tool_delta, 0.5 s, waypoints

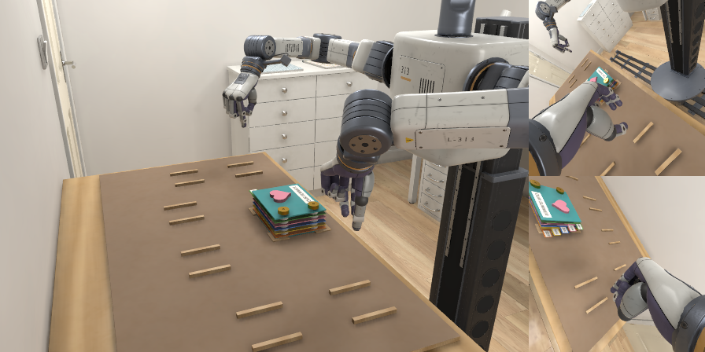R -64 370 1280, 0 100 0, -58 0 -81, 0, tips 21 44 81, 17 48 125, 6 43 75, -10 40 66, -22 39 60. L 148 377 719, 0 100 -1, 5 -1 -100, 34, tips 15 -22 124, 24 -71 126, 6 -71 125, -10 -41 66, -21 -40 59. Base. Camera 518, -1 39 92, 100 2 0

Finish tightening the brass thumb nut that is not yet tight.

R500500500500500500500t501500500i500500500m500500500r500500500l500500500 L511550498500500426501t500500500i500500499m500500500r500500500l500500500 B500500500
